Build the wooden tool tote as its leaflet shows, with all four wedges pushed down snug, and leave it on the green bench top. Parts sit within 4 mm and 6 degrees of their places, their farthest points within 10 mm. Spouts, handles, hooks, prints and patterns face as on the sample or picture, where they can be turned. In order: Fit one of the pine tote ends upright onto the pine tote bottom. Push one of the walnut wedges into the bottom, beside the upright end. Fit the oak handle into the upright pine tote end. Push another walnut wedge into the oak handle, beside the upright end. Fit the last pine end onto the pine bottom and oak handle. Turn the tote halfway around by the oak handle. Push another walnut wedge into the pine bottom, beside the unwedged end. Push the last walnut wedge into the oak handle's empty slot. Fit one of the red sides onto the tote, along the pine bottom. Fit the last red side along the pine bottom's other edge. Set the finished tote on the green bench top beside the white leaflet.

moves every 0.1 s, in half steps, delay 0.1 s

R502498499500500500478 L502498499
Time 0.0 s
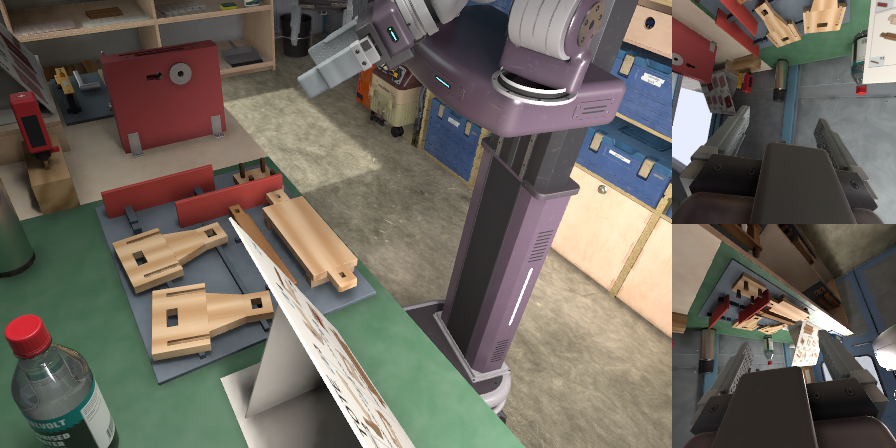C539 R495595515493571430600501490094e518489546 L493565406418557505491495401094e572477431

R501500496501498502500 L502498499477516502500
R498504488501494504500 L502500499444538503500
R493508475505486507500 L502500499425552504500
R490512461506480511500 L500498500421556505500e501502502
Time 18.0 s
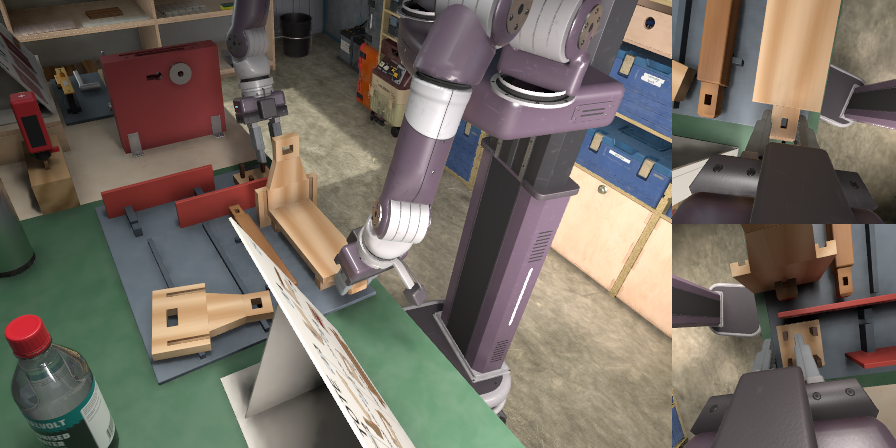C539 R471643478518593468414499449030e482524505 L512656403479591537586500550034e542539400

R501498502500500500500
hold
hold
R503508501500500500494
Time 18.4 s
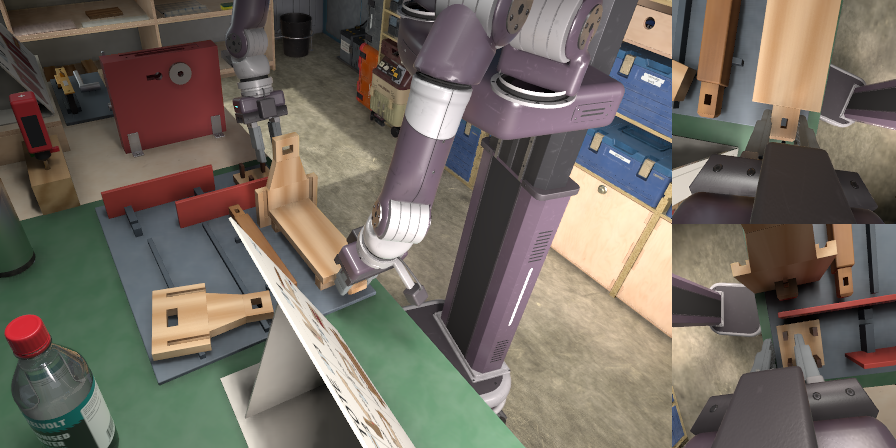C539 R471643478518593468414499449030e482524505 L512656403479591537586500550034e542539400

R503520501
R501528502500502500500
R499532503501502502500
R501528502
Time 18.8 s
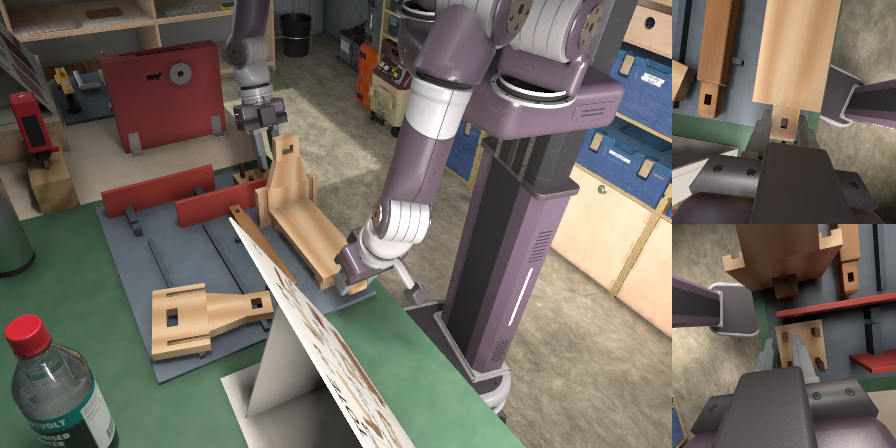C539 R470649478518593468413500450024e480529504 L512656403479591537586500550034e542539400

R500522500
hold
R501502502
hold
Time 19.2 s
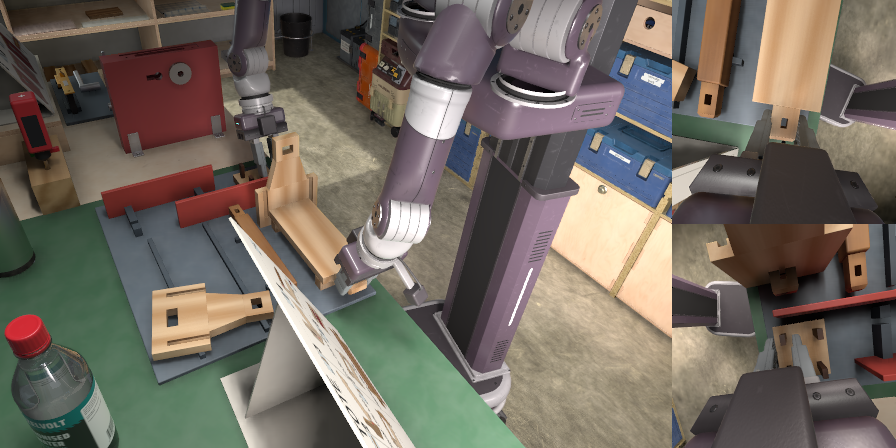C539 R470652478518593469413499450024e479532504 L512656403479591537586500550034e542539400

hold
R503498501500502500476
hold
R503498501500500500500
hold
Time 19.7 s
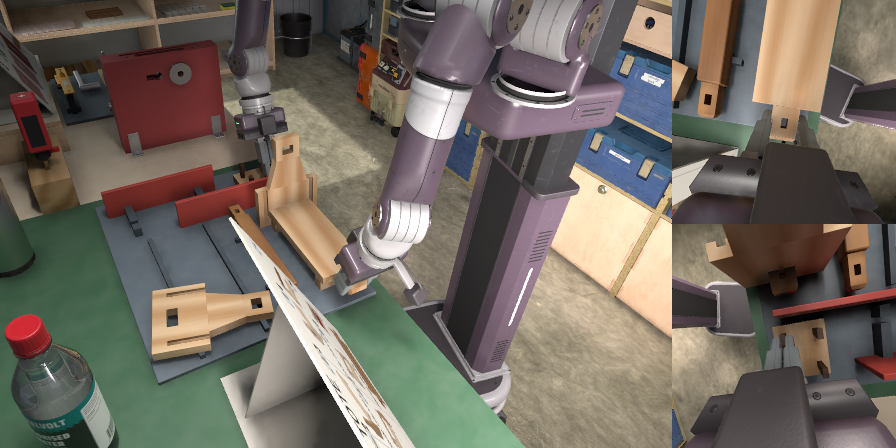C539 R470652478517593469413499450005e479532504 L512656403479591537586500550034e542539400

R501496502
R501488502
R501476502
R503460501
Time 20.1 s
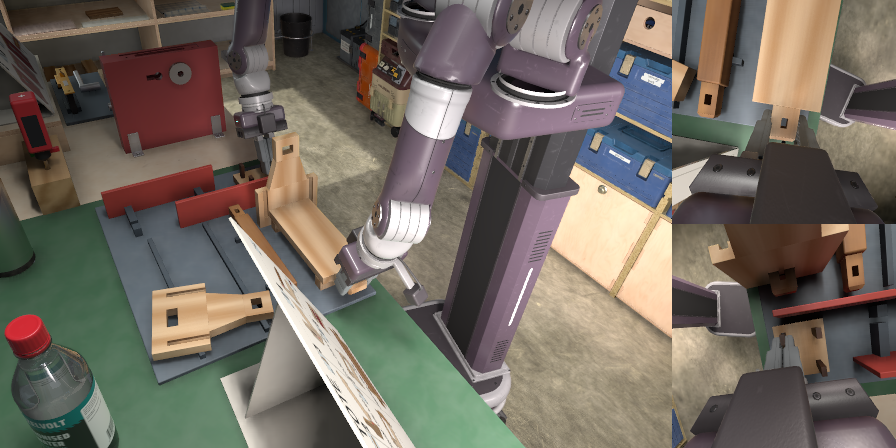C539 R470650478517593469413499450005e480530504 L512656403479591537586500550034e542539400

R502444499
R501432491499498498500
R500428477497498497500
R512450455494498496500
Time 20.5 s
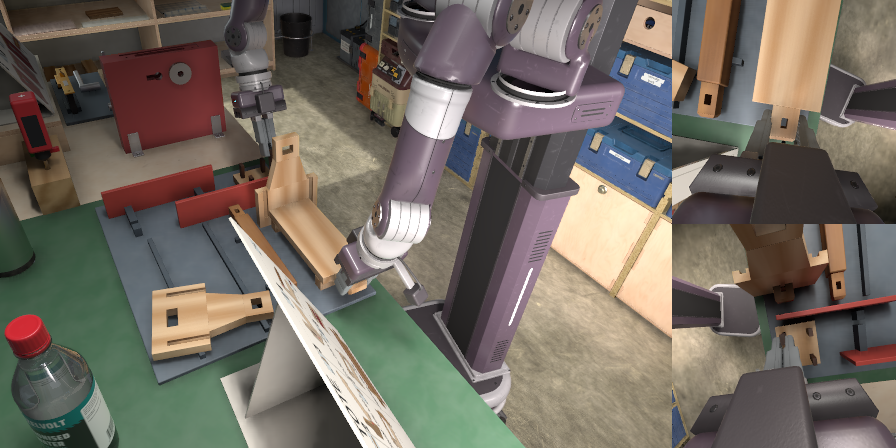C539 R470636475518593468413499450005e485518504 L512656403479591537586500550034e542539400

R522478439492498495500
R525506440492500496500
R523524453
R521524469
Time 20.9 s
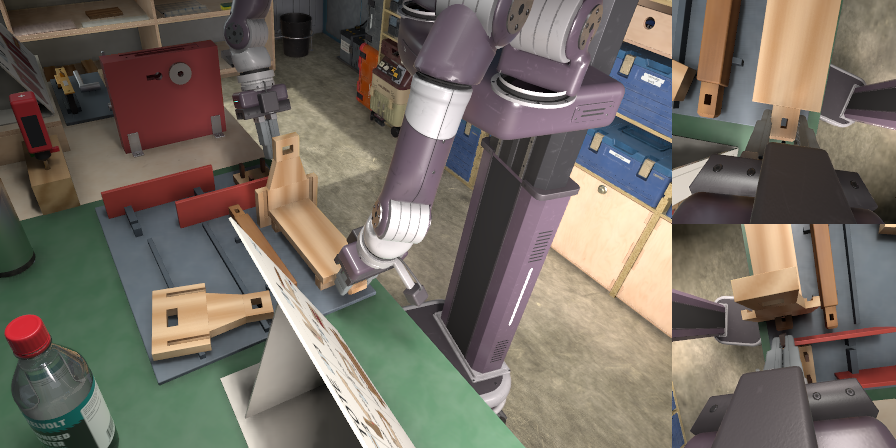C539 R476636462521591464414500449005e487520497 L512656403479591537587500550034e542539400

R514518480
R507508491
hold
hold
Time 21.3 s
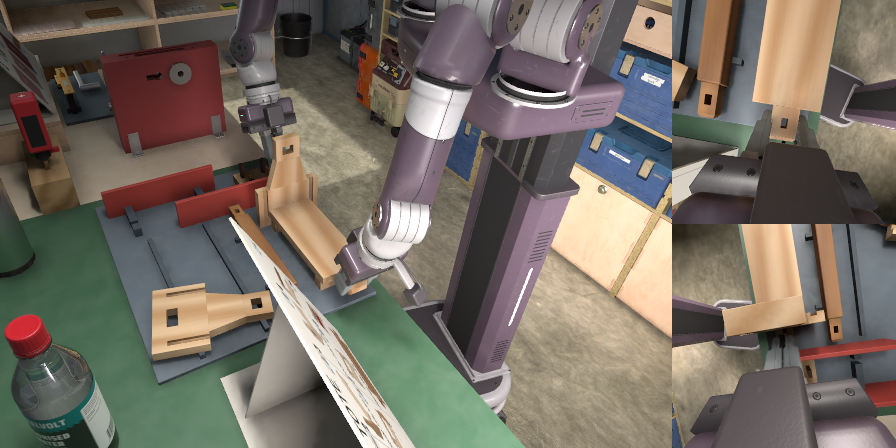C539 R477638460520591464414499450005e488522494 L512656403479591537587500550034e542539400

hold
R504506501
R505512496
R505514496498500501500
R506514498
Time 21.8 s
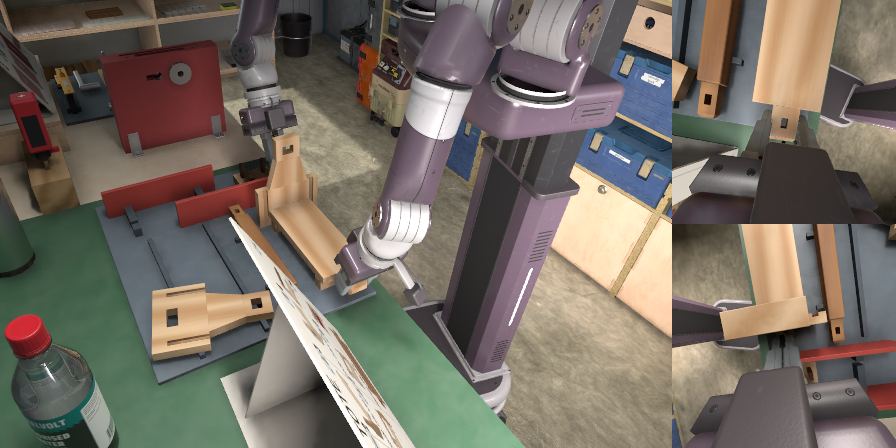C539 R477640459520591464414499449005e487524493 L512656403479591537586500550034e542539400

R504514501
R503516501
R502516499
R502516499
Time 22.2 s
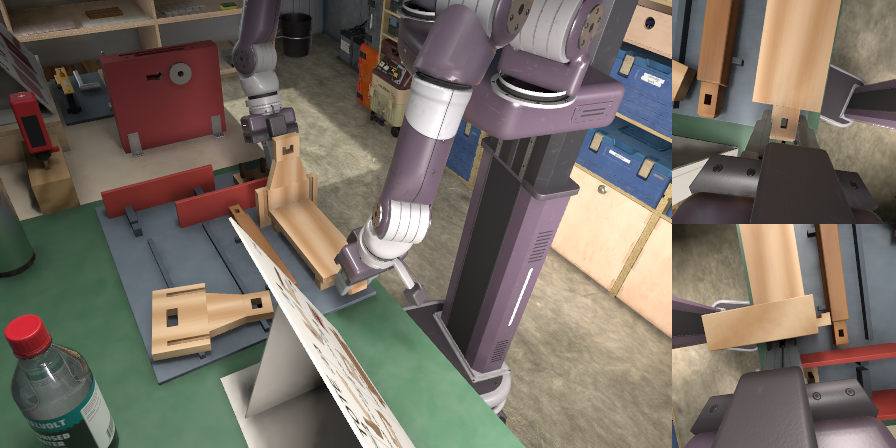C539 R478644458521591463414499449005e486527492 L512656403479591537587500550034e542539400

R503522501 L501498502
R503526501503500501500
R503530501
R503530501
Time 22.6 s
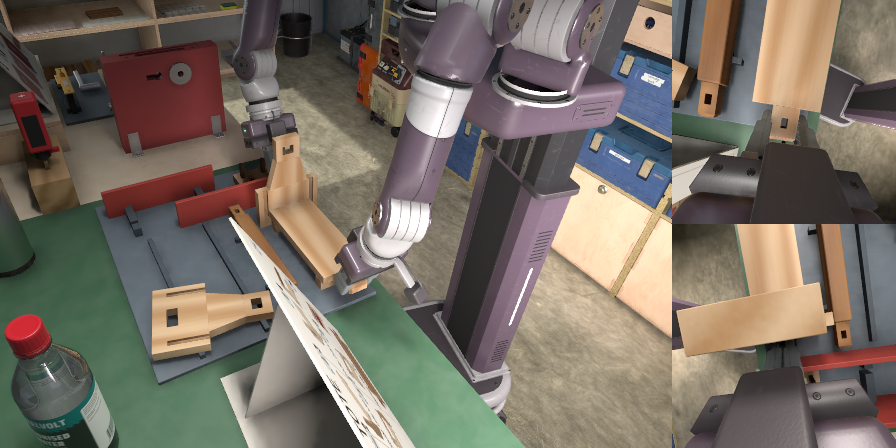C539 R478647458521590463414499449005e485530492 L512656403479591536586500550034e542539400

R503528501
R503524501
R503518501
hold
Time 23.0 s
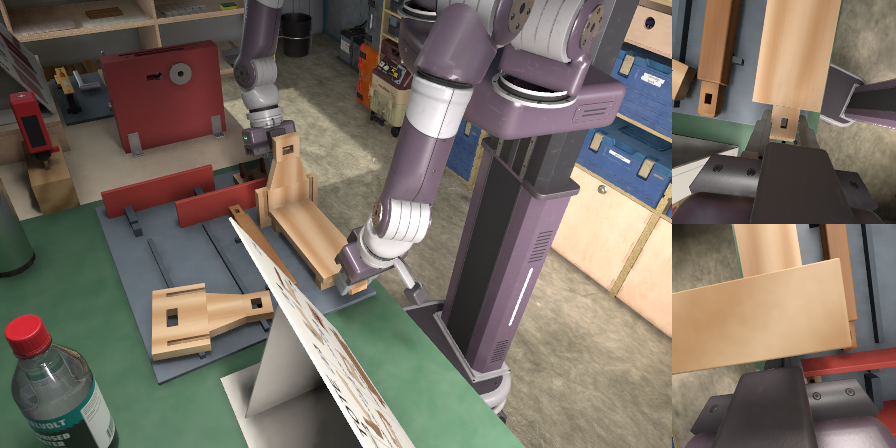C539 R478650458520591463414499449005e485532491 L512656403479591536586500550034e542539400

hold
R503510501
R503508503
R503512501
R503516501
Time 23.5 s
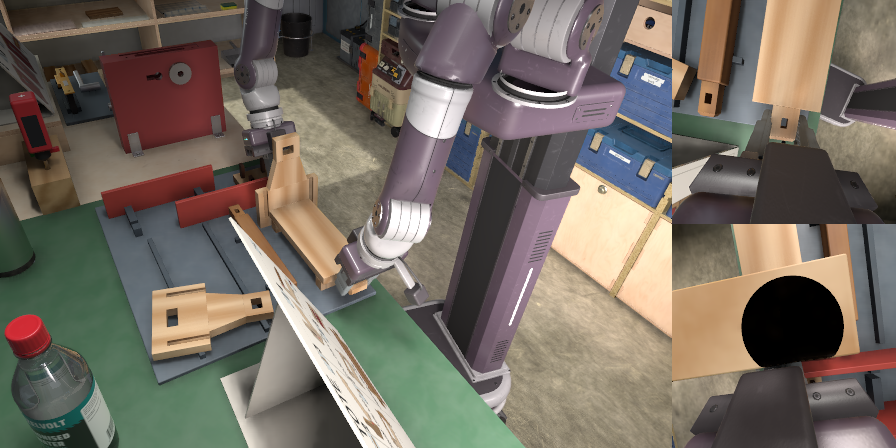C539 R478650458520591463414499449005e485532491 L512656403479591536586500550034e542539400

R503520501503500501500
R503522501
R503520501
hold
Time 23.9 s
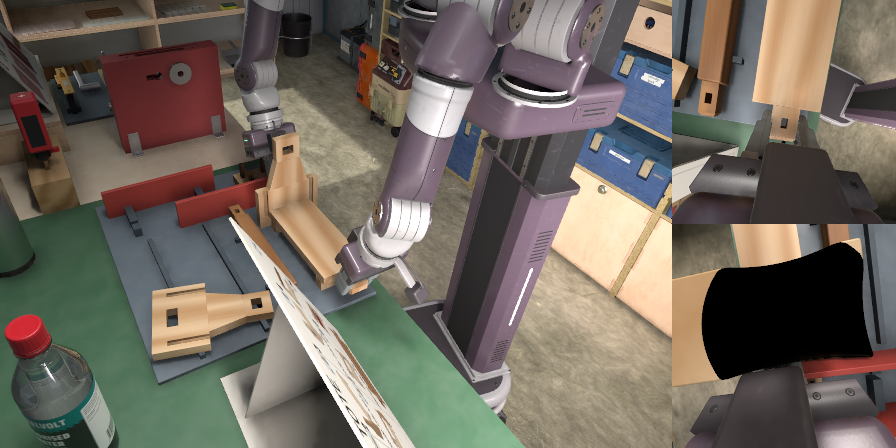C539 R478650458520590463414499449005e485533491 L512656403479591536586500551034e542539400

hold
R503510503503500501500
R503502503500500500521
R501500504
R501498504
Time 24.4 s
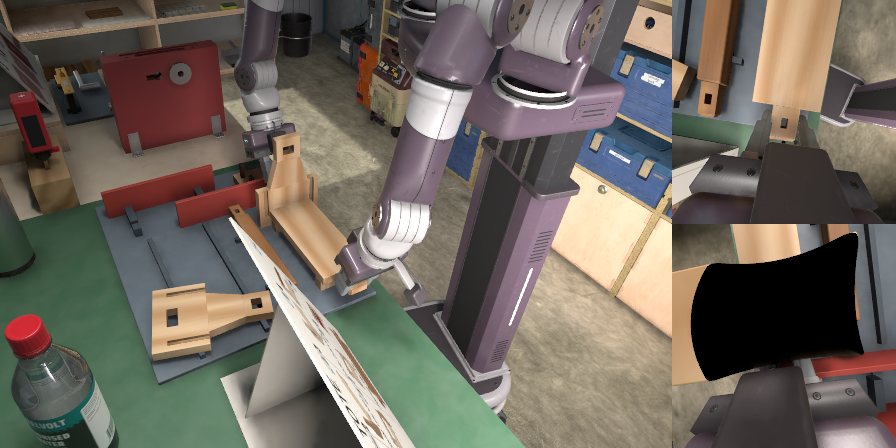C539 R478651458521590463414499449026e485533491 L512656403479591536587500550035e542539400

hold
hold
R503498501
hold
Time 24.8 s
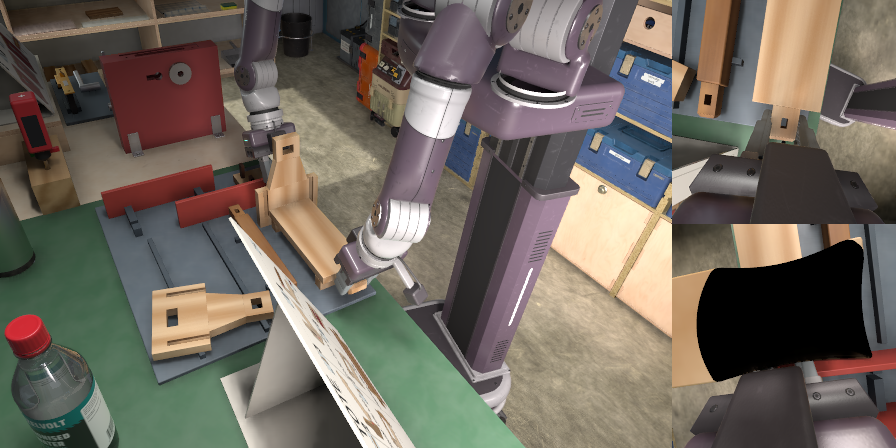C539 R478650458521591463414499449026e485533491 L512656403479591536587500550034e542539400

hold
L501498502501500502520
R501496504 L503494501
R500488506 L506484498500500500500
R498476511 L506472494
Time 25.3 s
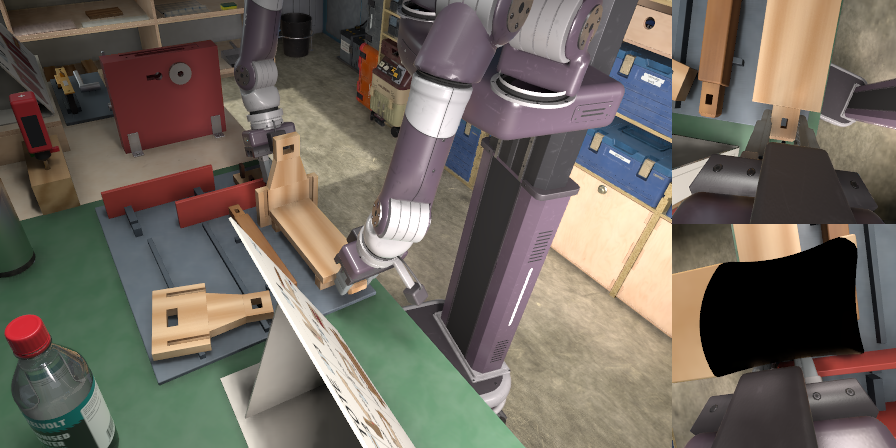C539 R478649459521591463414499449026e485532492 L513654402479591536587500550043e542537400

R495458517 L499458492
R494442519500500500540 L486452497
R493424515499500503540 L453464517500504500500
R493412511499500503535 L420484537
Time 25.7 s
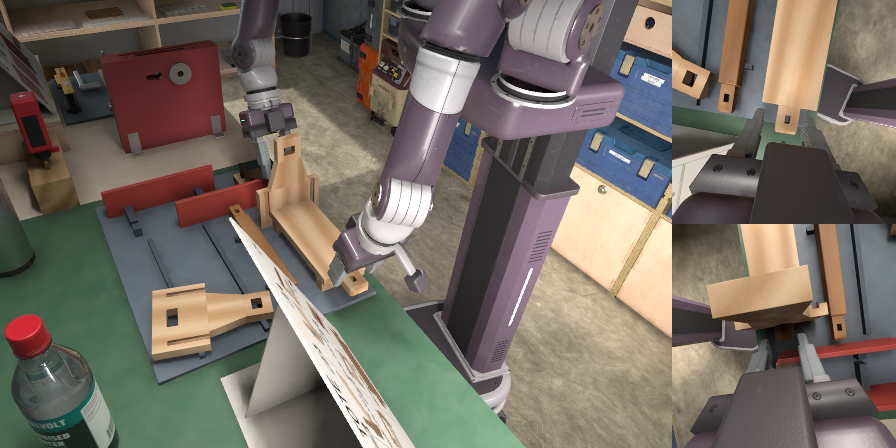C539 R476637462519591462414497449066e487520496 L508646402480591536587500549054e541531402

R497406503 L406494545
R504406494 L401498544
R512414487501498497500 L408502540
R515426484 L419504536
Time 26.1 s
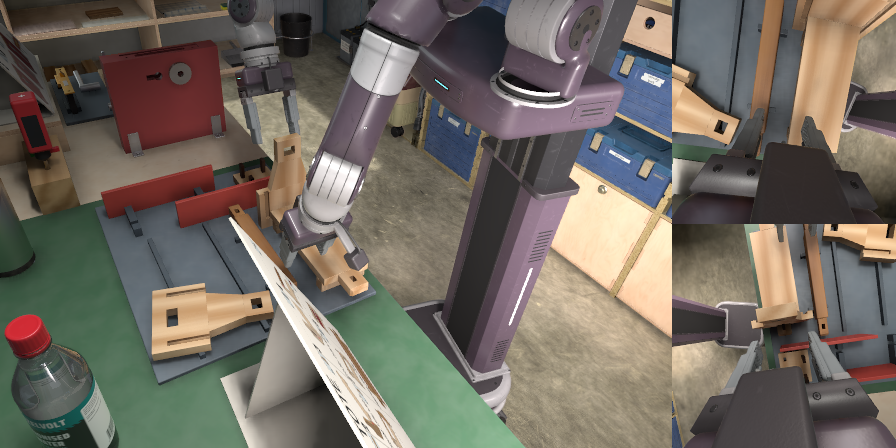C539 R477617461519591462414497449069e496505499 L486646411481591536588499548054e529534408

R514448486501500496500 L441502526501498504500
R509466490 L461502516501496502500
R504482494 L481502507
L495500504
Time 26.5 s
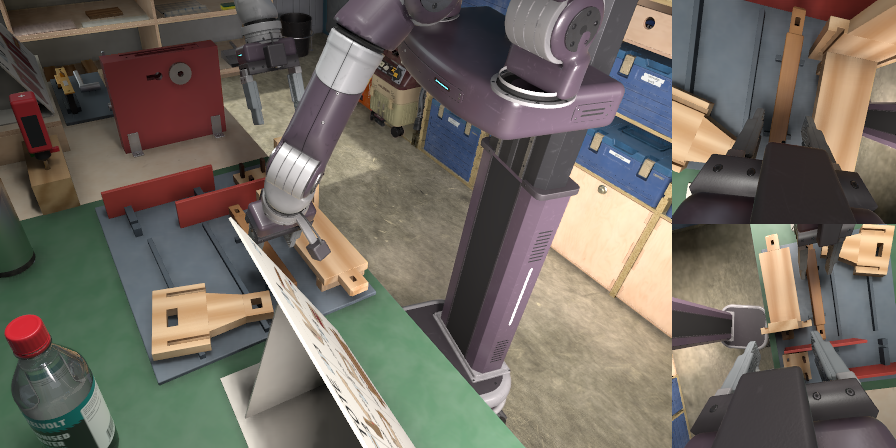C539 R478609458520590463414499450074e501500500 L477647414480591536587499550054e524537411

L501498502501500502500
hold
hold
hold
